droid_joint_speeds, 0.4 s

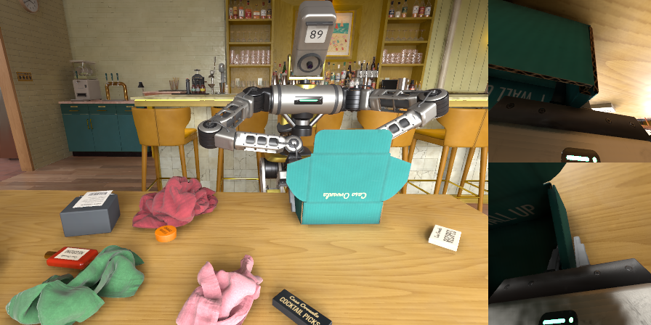R joints 64 38 -90 118 36 -81 86, 432 -106 21, 48 1 -88, -2 -100 -3, 18. L joints 92 35 -121 117 46 -62 97, 440 125 20, 47 -2 -88, 4 100 0, 14. Torso joints 328. Base. Camera 1191 -316 402, -96 5 -28, 5 100 0

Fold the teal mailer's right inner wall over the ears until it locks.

[0.10, -0.08, 0.01, 0.07, 0.09, -0.13, 0.06, 0.85, -0.01, 0.01, 0.00, 0.01, -0.02, 0.00, 0.01, 0.87, 0.003, 0.000, 0.000, 0.000]
